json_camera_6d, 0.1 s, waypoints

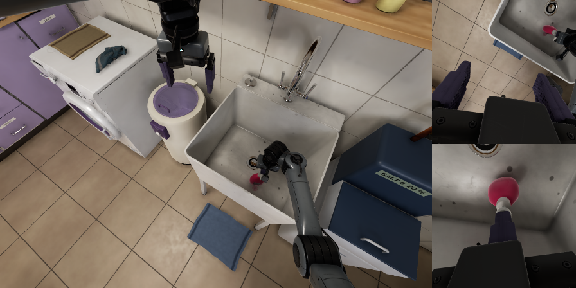R 228 130 872, 0 48 88, 98 18 -10, 0. L -66 -156 460, 0 48 88, 98 18 -10, 94. Base. Camera 1571, 0 -48 -88
{"right": {"position": [0.228, 0.130, 0.872], "rotation": [0.207, -0.858, 0.469, 0.978, 0.184, -0.096], "gripper": 0.000}, "left": {"position": [-0.066, -0.156, 0.460], "rotation": [0.207, -0.861, 0.465, 0.978, 0.182, -0.098], "gripper": 0.094}, "base": [0.000, 0.000, 0.000]}

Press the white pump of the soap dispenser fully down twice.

{"right": {"position": [0.228, 0.141, 0.892], "rotation": [0.208, -0.860, 0.465, 0.978, 0.183, -0.099], "gripper": 0.000}, "left": {"position": [-0.066, -0.155, 0.461], "rotation": [0.207, -0.861, 0.465, 0.978, 0.182, -0.098], "gripper": 0.094}, "base": [0.000, -0.001, -0.001]}
